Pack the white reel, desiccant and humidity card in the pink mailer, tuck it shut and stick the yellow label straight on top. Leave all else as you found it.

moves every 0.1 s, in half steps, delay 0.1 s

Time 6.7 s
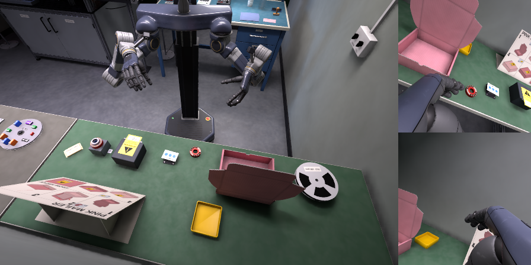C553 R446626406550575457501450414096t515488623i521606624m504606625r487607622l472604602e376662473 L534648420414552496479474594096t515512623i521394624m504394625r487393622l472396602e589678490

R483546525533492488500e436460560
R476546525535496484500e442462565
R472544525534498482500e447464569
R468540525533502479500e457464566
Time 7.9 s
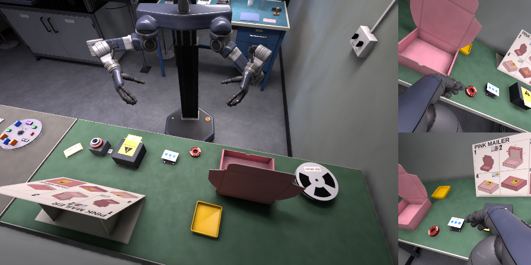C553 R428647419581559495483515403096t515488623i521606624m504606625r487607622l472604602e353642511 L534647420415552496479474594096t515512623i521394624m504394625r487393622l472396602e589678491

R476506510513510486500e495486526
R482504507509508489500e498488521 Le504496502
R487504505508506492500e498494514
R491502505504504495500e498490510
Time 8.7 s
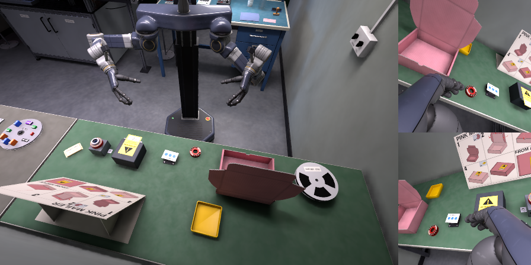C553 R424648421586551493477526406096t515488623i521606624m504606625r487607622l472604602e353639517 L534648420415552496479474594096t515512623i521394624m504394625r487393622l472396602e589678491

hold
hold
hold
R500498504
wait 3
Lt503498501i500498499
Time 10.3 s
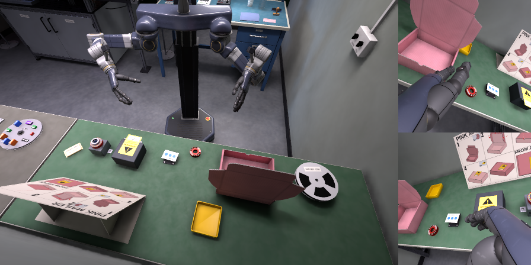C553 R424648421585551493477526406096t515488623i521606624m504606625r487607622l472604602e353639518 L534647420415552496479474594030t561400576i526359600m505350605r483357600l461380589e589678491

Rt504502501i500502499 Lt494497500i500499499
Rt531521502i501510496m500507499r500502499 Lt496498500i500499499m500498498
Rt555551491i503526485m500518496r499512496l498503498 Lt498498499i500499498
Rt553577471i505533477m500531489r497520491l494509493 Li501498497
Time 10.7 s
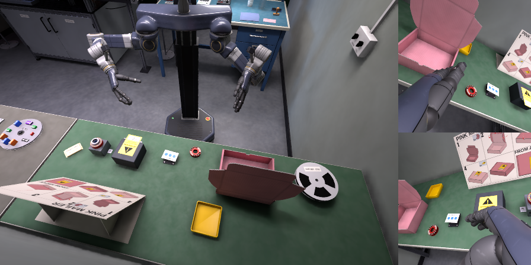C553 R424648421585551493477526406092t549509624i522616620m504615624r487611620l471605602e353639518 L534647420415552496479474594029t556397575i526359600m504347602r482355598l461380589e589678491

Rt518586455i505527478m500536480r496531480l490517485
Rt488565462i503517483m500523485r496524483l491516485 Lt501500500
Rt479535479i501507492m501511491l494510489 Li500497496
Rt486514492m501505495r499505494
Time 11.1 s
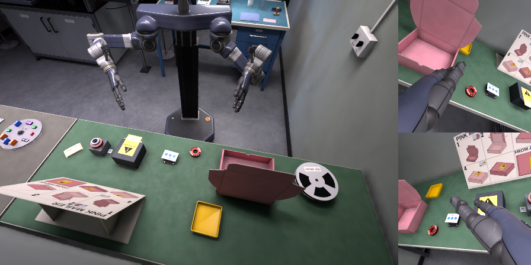C553 R424648421585551493477526406034t564598578i527643598m504649606r483643600l462620589e353639518 L534648420415552496479474594028t557397575i527359601m504347602r482355598l461380589e589678491

Rt491506497m500504496r500503496l498503496 Lt499499500
R501498503i500501499r500502497l499503497e501516492
Ri500501499e504550480 Lt500500499
Ri500501498l499502497e510576467 Lt501500500
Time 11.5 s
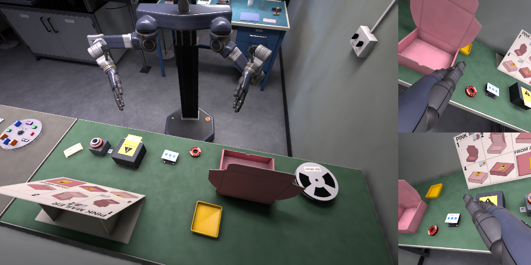C553 R424648421585551493477525406029t556604575i526642599m504653602r482645597l460622586e353644516 L534647420415552496479474594028t556396574i526359601m504347602r482355598l461380589e589678491

Ri500501498l499502497e516582461 Lt499500500
Ri500502497l500500499e522578457 Lt499500500
Re528574455
Re532570455
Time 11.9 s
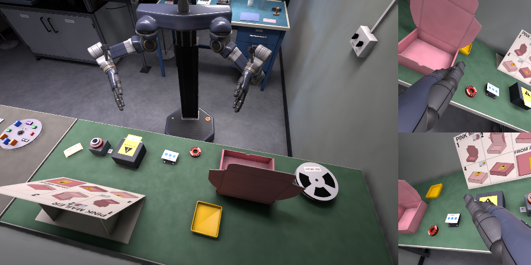C553 R424648421586551493477526406029t555604575i526641601m504653602r482645597l460623585e357661508 L534648420415552496479474594028t555396574i526359601m504347602r482355598l461380589e589678491

Re540566452
Re545562450
Re540548456
hold
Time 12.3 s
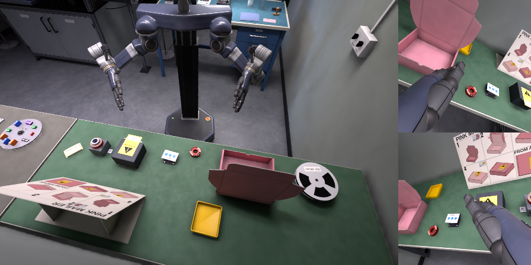C553 R424648421586551493477526406029t555604575i526641601m504653602r482645597l460623585e366674498 L534648420415552496479474594028t555396574i526359601m504347602r482355598l461380589e589678491

hold
hold
B501502500
B503507498
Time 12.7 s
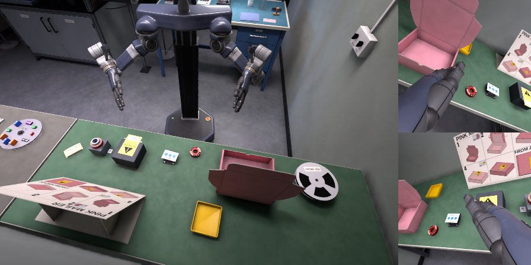C553 R424648421586551493477526406029t555604575i526641601m504653602r482645597l460623585e367675498 L534647420415552496479474594028t555396574i526359601m504347602r482355598l461380589e590678491

B505515496
B508523495
B511530494
B514537492
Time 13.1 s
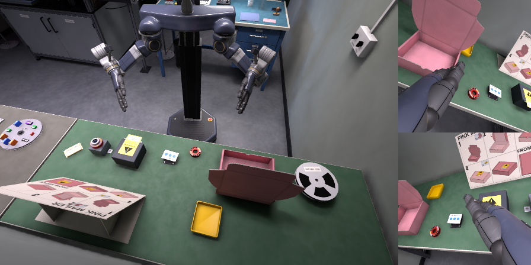C553 R431648418585551492475526406029t555604575i526641601m504653602r482645597l460623585e375675496 L541647415415552497481474595028t555396574i526359601m504347602r482355598l461380588e598678486

B516544490
B519549488
Ll500498497 B520554487
B522558487
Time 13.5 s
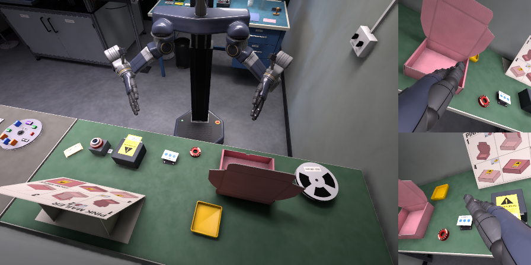C553 R448648412585551489472526407029t555604575i526641601m504653602r482645597l460623585e395675491 L558647405414552500484474595028t555396574i526359601m504347602r482355598l461380588e617678473

B523562486
B524564485
B525565485
B525566485
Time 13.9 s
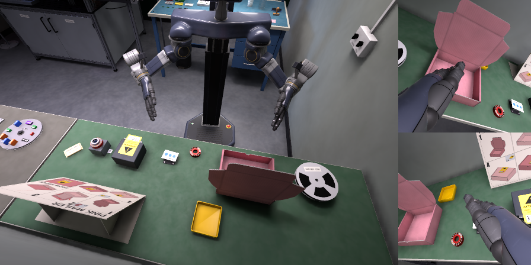C553 R470648402584551485468526409029t555604575i526641601m504653602r482645597l460623585e420675484 L579647391414552504488474596028t555396574i526359600m504347602r482355598l461380589e641678456

B525566485
B524564485
B523561486
B522558486
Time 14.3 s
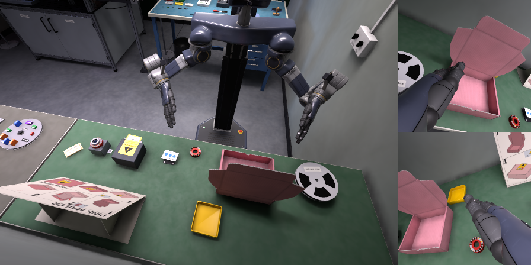C553 R492648391584552481464526410029t555604575i526641601m504653602r482645597l460623585e445675475 L601648375415552507493474596028t555396574i526359600m504347602r482355598l461380589e665678438

B520555487
B518550489
B516544490
B515537491
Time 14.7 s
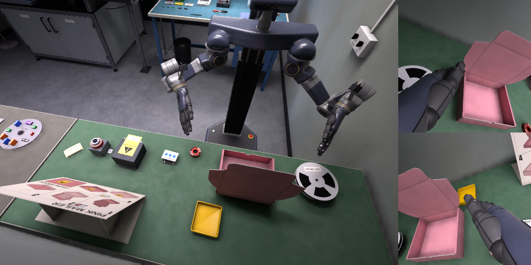C553 R508648383583552478461526412029t555604575i526641601m504653602r482645597l460623585e465675468 L617648362415551510496474596028t555396574i526359600m504347602r482355598l461380589e683678423

B512531493
B509524495
B505516496
B503508498
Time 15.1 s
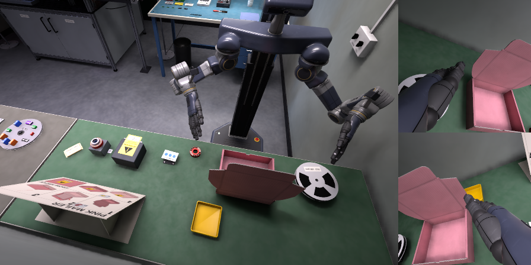C553 R516648378582552477459526412029t555604575i526641601m504653602r482645597l460623585e474675464 L624648355415551512498474596028t555396574i526359600m504347602r482355598l461380588e692678415

hold
hold
hold
hold
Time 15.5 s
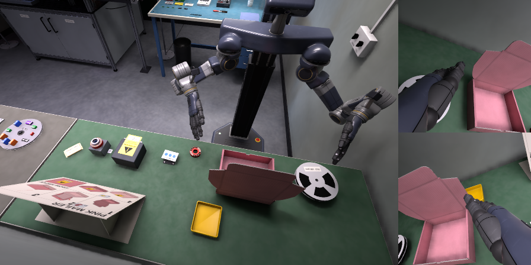C553 R516648378583551477459526412029t555604575i526641601m504653602r482645597l460623585e475675464 L624647355415552512498474597028t555396574i526359600m504347602r482355598l461379588e692678415

hold
R502500501
R501510503e501512498 L501510503e500512500
R498526504e500526500 L499526502e500528500
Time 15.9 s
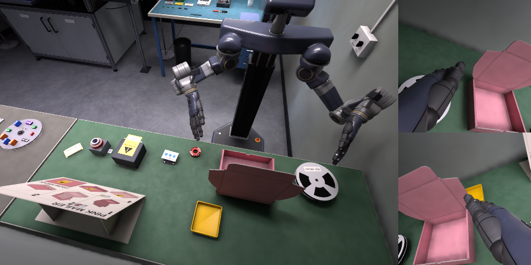C553 R516649378582551477459525412029t555604575i526641601m504653602r482645597l460623585e475676464 L624648355415552512498474597028t555396574i526359600m504347602r482355598l461379588e692679415

R499534502e498536499 L499536502e499536497
R501530503e499532497 L499530502e499532497
R501518503e499520497 L501518503l499498497e501518498
Le500506500
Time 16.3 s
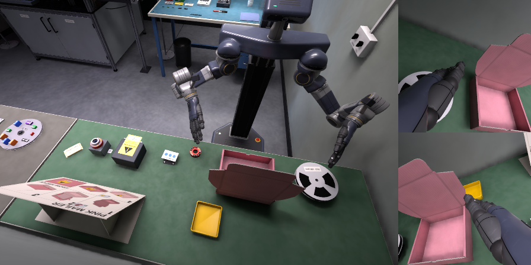C553 R516655378583551477459526412029t555604575i526641601m504653602r482645597l460623585e475682464 L624655355415552512498474597028t555396574i526359600m504347602r482355598l461379588e692685415

hold
hold
hold
R504500500
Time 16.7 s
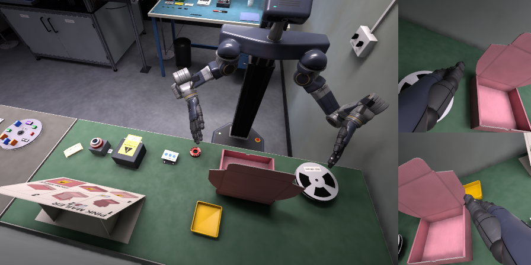C553 R516655378583551477459526412029t555604575i526641601m504653602r482645597l460623585e475682464 L624655355415552512498474597028t555396574i526359600m504347602r482355598l460379588e692686415

R527500492504504500500 L506500496503496499500
R553500481508510497500 L511500489507490499500
R577502472512514497500 L515502485512486498500
R591502465514516497500 L517502481514484497500
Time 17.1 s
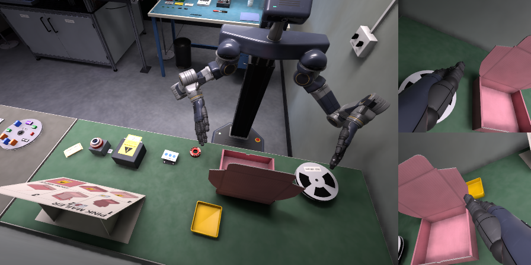C553 R526656374582551475454531417029t555604575i526641601m504653602r482645597l460623585e475679458 L626655353415552509492469595028t555396574i526359600m504347602r482355598l460379588e693684414

R599502462514518497500e503456425 L518502479514484497500
R599502462514518497500e510450420 L519502480516482498500
R598502463515518495500e525450411 L519502480516482498500
R598502463515520495500e537452407 L520502478514482497500
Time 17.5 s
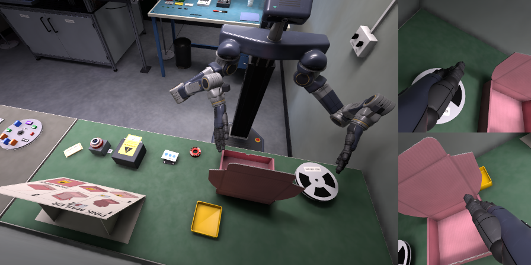C553 R547656365579553470445541427029t555604575i526641601m504653602r482645597l460623585e477669440 L630656348415552504479458588028t555396574i526359600m504347602r482355598l460379588e694679412

R598502463515518495500e548452407 L518504479515482495500
R598502463515518495500e560454410 L518502479515482495500
R598502463515518495500e574456412 L518502479514482497500
R598502463514518497500e582458420 L518502479514482497500
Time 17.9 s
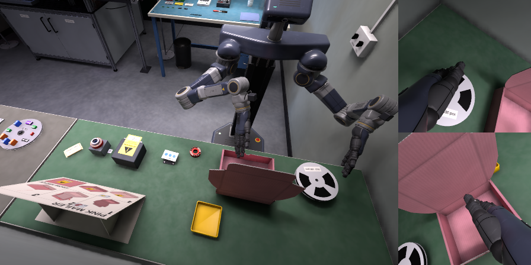C553 R569657356577554466437551441029t555604575i526641601m504653602r482645597l460623585e490659420 L634657342416554499466449579028t555396574i526359600m504347602r482355598l460379588e695675409

R596502463514518497500e589464429 L518502479516482498500
R596502463515518495500e594462438 L518502479516482498500
R596502463515520495500e599464446 L518502479514482497500
R596500463512518497500e606472456 L516500478515482495500
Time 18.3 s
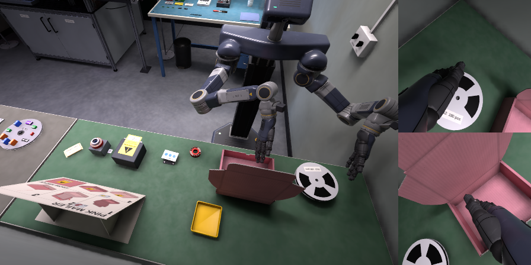C553 R591658347573557462432559457029t555604575i526641601m504653602r482645597l460623585e511650406 L639658337417556494456441568028t555396574i526359600m504347602r482355598l460379588e695670406

R598500463512518497500e608468465 L516500478515482495500
R595502464515518495500 L517502481514482497500
R594502464515518495500 L517502481514482497500
R591502465512518497500 L515500480514484497500
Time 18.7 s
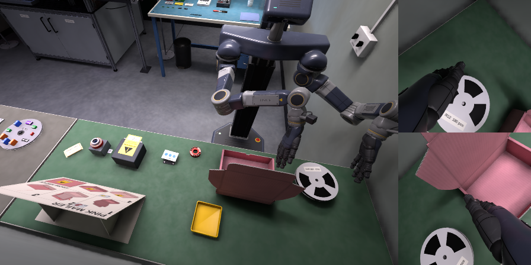C553 R612659338569559459428564473029t555604575i526641601m504653602r482645597l460623585e536644401 L643659332420559490446435554028t555396574i526359600m504347602r482355598l460379588e694665403

R577502472510514496500 L511500485512486497500e499470491
R557500478508510497500 L507500490508490497500e503474497
R526500489 L502498496503494499500
R504498500500502500500
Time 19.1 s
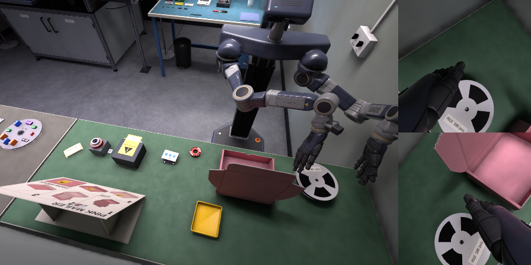C553 R625659333567561458428567483029t555604575i526641601m504653602r482645597l460623585e553639402 L645659329421561488441433545028t555396574i526359600m504347602r482355598l460379588e694660402

L497498503
hold
R499500502
Li500499499
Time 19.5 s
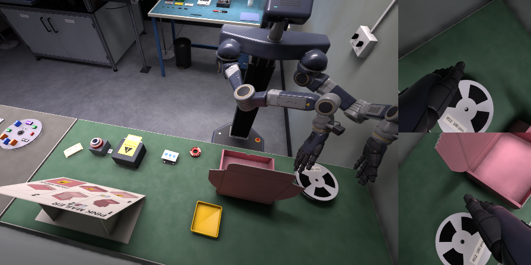C553 R625659333567561457428567483029t555604575i526641601m504653602r482645597l460623585e553639402 L645659329421561487441433545029t555396574i526358600m504347602r482355598l460379588e694660402

R501512503 L497510503
R506532500 L490532504i500499498
R510556498 L486556503l500498497
R514574497 L481572503
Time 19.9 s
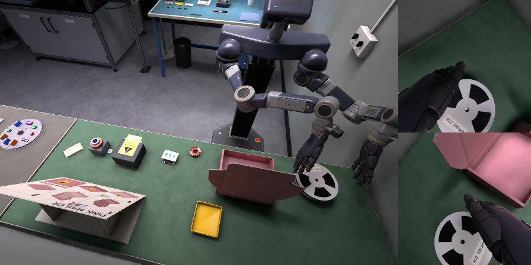C553 R626666332567561457428567483029t555604575i526641601m504653602r482645597l460623585e554643402 L643666329421560487441433545028t555396574i526359601m505347602r482355598l460379587e694665404

R513574499e504534500 L483574504i500499499e496546516
R511562500 L485564505i500499499e499536517
R511540500 L484542506
R517520501 L479518508i500498498
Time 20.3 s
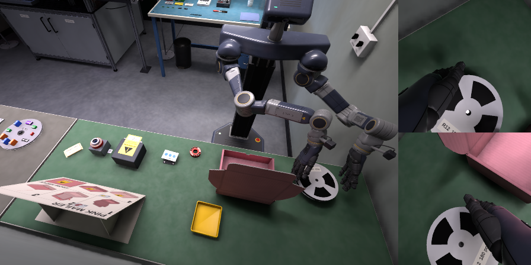C553 R630680331567561457428567483029t555604575i526641601m504653602r482645597l460623585e555649402 L640680329421560487441433545028t555396574i526359600m504347602r482355598l461379588e693674407

R522504500 L475504509i501497497
R522498499 L475500509i500499498
R516496498r500499501 L480498507i500499498
Ll499499498
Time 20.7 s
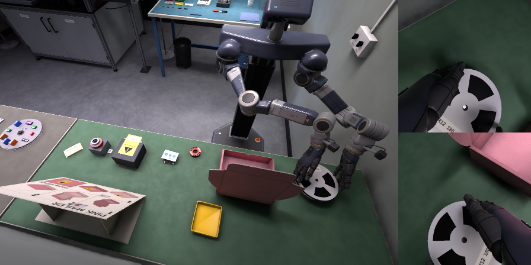C553 R633681330566562457427566483030t555604575i526641601m504656599r482648593l460623585e561648404 L636681330422561487440433545030t555396574i526357598m504345600r482352594l461378587e692675406

R507496503499500497500m500497503r500497504 Ll499499498
Rm500497504
Rm500496504r500496505 Lm500502503r500504505l499499497
Rr500495506 Ll499499497
Rm501495506r500494507 Lm500503504r501505506l499499497
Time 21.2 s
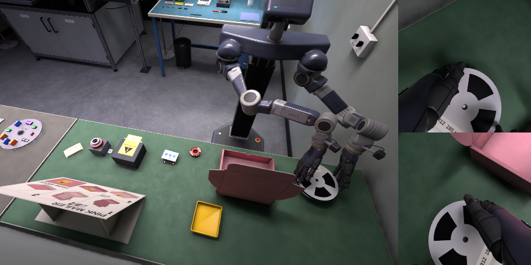C553 R634681330565562457427566484030t555604575i526641601m504655599r482649592l460623585e561648404 L636681330422561487440434545031t555396574i526357597m504344599r482352594l460378587e692674406

Rm501496505r500494507 Lm500504505r501506507l500498496
R507488505r500494507l500500501 L492490503l500498496
R507474505m500495506r500494507 L492476503m501505505r501507508l500498495
R507458505r500494508 L490460504m501504505r501507508l499498494
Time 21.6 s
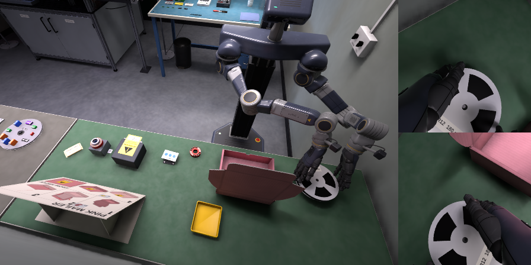C553 R633679330565562457427566484029t555604575i526641600m504655600r482648593l460623585e561647404 L636679330422562487440434545030t555396574i526357597m504345600r482353595l460377585e692673405

R507444505 L490446504m501505506r501508508l499499497
R493438506m501495506r500492510 L478438506r501508509l500500501
R473440508m501494506r500493508 L455440509r501508509l500499500e486458470
R446456510m501494506r500493508 L426456510m500504505r501508509l501502503
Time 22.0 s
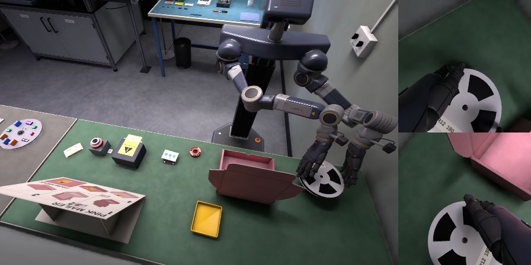C553 R630668330565563457426566484029t555604575i526641600m504654602r482647595l460623585e560642403 L633667330423562487440434544030t555396574i526357597m505345601r482353595l460376583e691666401

R421478512e410508481 L401478512r501509509l500501502
R408494513r500493508 L388496513m500505506r501509510
R405500514r500492508l500500499 L385500514m500506506r501509510
R409500516 L386500517m500507507r500509509e446494464
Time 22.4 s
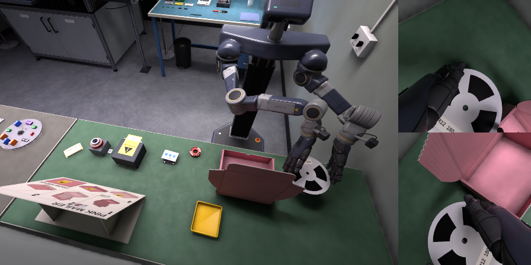C553 R610666332565563457426566484029t555604575i526641600m504653602r482647595l460623586e539645401 L613665332423562487439434544030t555396574i526357597m505346602r483354596l460377585e682663393

R409498516m501495506r500491509 L386500517m500506505e443490465
R409500516r500490510 L386500517m500504504r500509509e437488465
R407500515 L386500517r501509509
R408500513r500490510e421522523 L385500516m500505505
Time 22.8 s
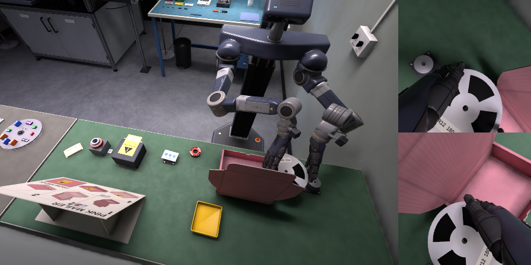C553 R588666335565563457426565484029t555604575i526641600m504653602r482646596l460623585e520650403 L592666334423562487439434544030t555396574i526357597m504347602r482355597l460377585e670660386

R408500513r500490510e423520528 L385500516m500504505
R409502514r500490511l500500501e425522533 L386498517
R411500515r500489511e433524535 L388498518r501510510
R421500512m501496505e446518531 L398500515
